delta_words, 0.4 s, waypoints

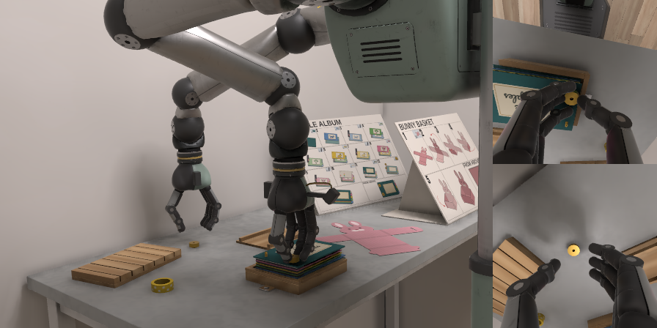R -138 317 1259, 1 100 0, 92 -1 38, 44, tips 0 -32 145, 23 30 147, 0 30 146, -23 30 146. L 70 309 972, -1 100 0, -61 0 -79, 17, tips 0 12 142, 23 -8 142, 0 -22 147, -23 -9 143. Base. Camera 376, -1 14 99, 100 4 0

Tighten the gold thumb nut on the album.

R right 0 open 1t500500500i500500500m500500501r500500501 L away 2 tipnear 1 cw 53 close 16t500496500i500499502m500514497r500498502 B500500500
